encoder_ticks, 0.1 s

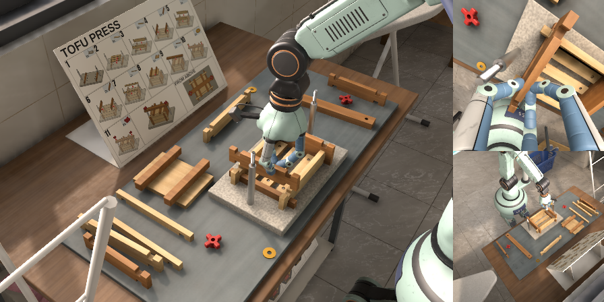R joints -13 -1 125 3 44 100, 326 95 120, 0 8 -100, 0 -100 -8, 6, tips 0 -15 146, 6 7 143, -5 7 143. Torso joints 181. Base. Camera -28 767 848, 43 -60 -68, -81 -59 1
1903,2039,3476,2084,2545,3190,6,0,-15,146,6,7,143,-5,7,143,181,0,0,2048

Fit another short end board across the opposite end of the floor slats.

1903,2049,3482,2084,2528,3190,0,0,0,138,-4,-3,135,5,-3,135,181,0,0,2048
